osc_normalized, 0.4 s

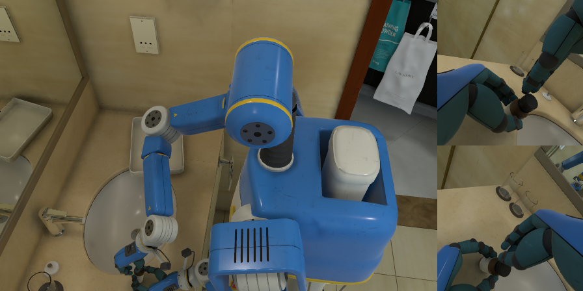R 421 119 101, 0 0 -100, 96 29 1, 5, tips 15 36 125, 21 56 126, 4 56 125. L 414 116 52, 87 -41 -29, -42 -91 3, 24, tips 7 -20 125, 21 -57 124, 4 -63 125. Base. Camera 106 561 1274, 8 -63 -78, -99 -12 0

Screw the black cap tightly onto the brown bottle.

[0.002, 0.007, 0.029, -0.008, -0.004, 0.038, 0.76, 0.000, 0.000, 0.000, 0.000, 0.000, 0.000, 0.000, 0.000, 0.000, 0.000, 0.000, 0.000, 0.000, 0.000, 0.000, 0.81, -0.011, 0.002, -0.001, 0.004, 0.014, -0.007, 0.000, 0.000, 0.000, 0.000, 0.000, 0.000]
